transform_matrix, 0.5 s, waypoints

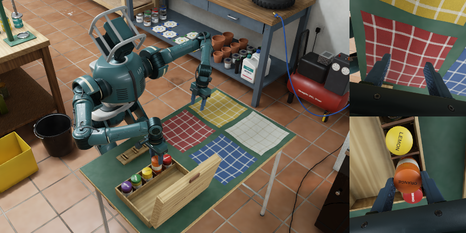R 487 -146 112, -1 1 -100, -100 -1 1, 45. L 346 265 121, 0 -21 -98, 100 0 0, 60. Base. Camera 1367 -840 1333, -56 51 -65, 68 73 0
right matrix: 0.007 -1.000 -0.010 0.487 -1.000 -0.007 0.011 -0.146 -0.011 0.010 -1.000 0.112; gripper: 0.045
left matrix: -0.003 1.000 0.004 0.346 0.977 0.004 -0.212 0.265 -0.212 0.003 -0.977 0.121; gripper: 0.060
base: 0.000 0.000 0.000

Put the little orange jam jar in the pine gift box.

right matrix: 0.007 -1.000 -0.009 0.486 -1.000 -0.007 0.011 -0.146 -0.011 0.009 -1.000 0.099; gripper: 0.035
left matrix: -0.001 1.000 0.005 0.347 0.977 0.002 -0.212 0.266 -0.212 0.004 -0.977 0.122
